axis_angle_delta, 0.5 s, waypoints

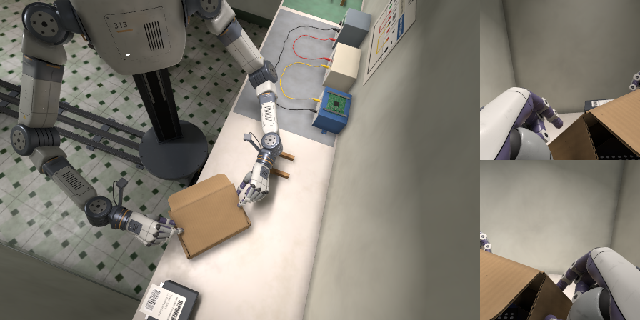R 658 -90 936, 21 75 -63, 75 29 59, 19, tips 14 24 124, 15 72 125, 6 43 68, -10 41 61, -21 40 55. L 648 131 936, 26 -73 -63, -77 23 -59, 29, tips 14 -16 124, 15 -77 125, 7 -43 74, -10 -40 66, -21 -40 60. Base. Camera 831 -33 1720, -36 26 -90, 39 91 10

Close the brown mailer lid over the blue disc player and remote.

right position: 0.0 0.0 0.0; gripper: 3.1; thumb: 0.2 -1.0 0.0; index: 0.0 0.7 0.0; middle: 0.0 0.0 0.6; ring: 0.0 0.0 0.4; little: 0.0 -0.2 0.5
left position: -1.7 2.2 5.8; rotation: 0.63 0.26 -0.73 9.8; gripper: 4.9; thumb: 0.1 1.4 0.0; index: 0.0 -1.3 0.0; middle: 0.0 0.0 0.0; ring: 0.0 0.0 0.0; little: 0.0 0.1 0.0
base: 0.0 0.0 0.0
